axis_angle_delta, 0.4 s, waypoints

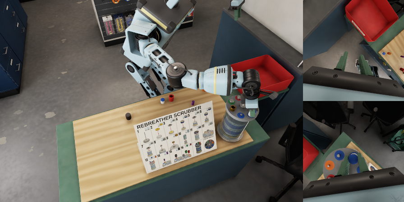R 717 -360 290, 34 7 -94, 22 -98 0, 25. L 453 312 373, 25 -4 -97, -14 -99 0, 34. Base. Camera 596 -1059 1084, -34 53 -78, 87 49 -5

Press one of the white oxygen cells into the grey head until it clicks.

right position: 0.0 -0.1 0.1; rotation: 0.00 1.00 0.00 0.5; gripper: 4.4
left position: 0.0 0.0 0.0
base: 0.0 0.0 0.0
